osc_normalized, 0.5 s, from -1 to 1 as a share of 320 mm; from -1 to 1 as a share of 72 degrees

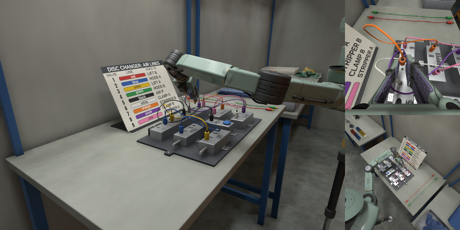R 795 -121 122, -22 -67 -70, -95 31 0, 15. Base. Camera 675 902 362, 20 -93 -31, -98 -21 -2

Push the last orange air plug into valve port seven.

[0.006, 0.016, -0.089, 0.000, 0.000, 0.000, 1.00, 0.000, 0.000, 0.000]
